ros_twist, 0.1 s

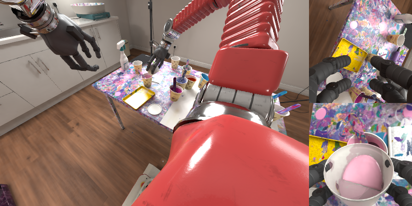R 449 -584 152, 35 26 -90, 14 -97 -22, 72, tips 18 -46 147, 18 42 147, -18 38 146, -18 -41 146. L 488 -246 333, 26 -49 -83, 38 -74 56, 26, tips 18 21 147, 18 -21 147, -18 -21 147, -18 21 147. Camera 104 -67 505, 36 -56 -74, -84 -54 0

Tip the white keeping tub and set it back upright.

right_twist: {linear: {x: 0.088, y: 0.126, z: 0.003}, angular: {x: -0.09, y: -0.57, z: -0.34}}
right_gripper: {position: 0.057}
right_thumb: {thumb_x: 0.000, thumb_y: 0.000, thumb_z: 0.000}
right_index: {index_x: 0.000, index_y: 0.000, index_z: 0.000}
right_middle: {middle_x: 0.000, middle_y: 0.000, middle_z: 0.000}
right_ring: {ring_x: 0.000, ring_y: 0.000, ring_z: 0.000}
left_twist: {linear: {x: 0.000, y: 0.000, z: 0.000}, angular: {x: 0.00, y: 0.00, z: 0.00}}
left_gripper: {position: 0.026}
left_thumb: {thumb_x: 0.000, thumb_y: 0.000, thumb_z: 0.000}
left_index: {index_x: 0.000, index_y: 0.000, index_z: 0.000}
left_middle: {middle_x: 0.000, middle_y: 0.000, middle_z: 0.000}
left_ring: {ring_x: 0.000, ring_y: 0.000, ring_z: 0.000}
